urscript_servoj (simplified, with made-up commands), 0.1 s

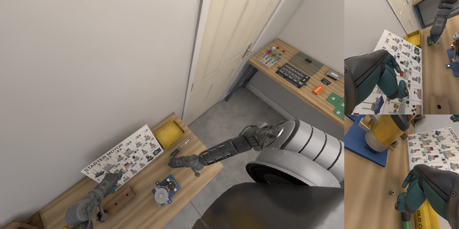R joints -6 35 -64 84 -46 -24 49, 252 -142 37, 27 -20 -94, 59 81 0, 11, tips 17 28 106, 17 65 108, 6 43 74, -10 40 66. L joints 1 36 -29 102 -122 57 132, 401 160 232, 0 0 -100, -34 94 0, 13, tips 17 -27 106, 18 -67 108, 6 -44 74, -10 -40 66. Torso joints 744. Base. Camera 200 -46 1026, 28 -32 -90, -75 -66 0
right: servoj([-0.1030, 0.6093, -1.1228, 1.4621, -0.8032, -0.4196, 0.8565])
right: rq_move(226)
right: set_thumb([0.017, 0.028, 0.106])
right: set_index([0.017, 0.065, 0.108])
right: set_middle([0.006, 0.043, 0.074])
right: set_ring([-0.010, 0.040, 0.066])
left: servoj([0.0172, 0.6281, -0.5080, 1.7841, -2.1278, 1.0009, 2.3003])
left: rq_move(220)
left: set_thumb([0.017, -0.027, 0.106])
left: set_index([0.018, -0.067, 0.108])
left: set_middle([0.006, -0.044, 0.074])
left: set_ring([-0.010, -0.040, 0.066])
set_torso([0.744])
set_base([0.000, 0.000, 0.0000])

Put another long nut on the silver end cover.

right: servoj([-0.1322, 0.5394, -1.0600, 1.3502, -0.9431, -0.3546, 0.9452])
left: rq_move(219)
left: set_ring([-0.010, -0.040, 0.065])
set_base([0.000, 0.000, -0.0001])
